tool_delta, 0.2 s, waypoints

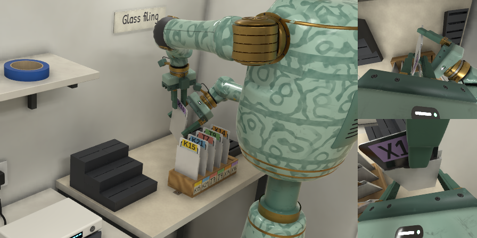R 70 717 1718, -74 64 -22, -52 -33 79, 93. L 65 635 1700, 10 99 13, 85 -15 50, 24. Base. Camera 875, 4 38 93, 99 -10 0

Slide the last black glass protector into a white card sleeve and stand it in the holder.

R499500500501500499490 L495500481 B500500500
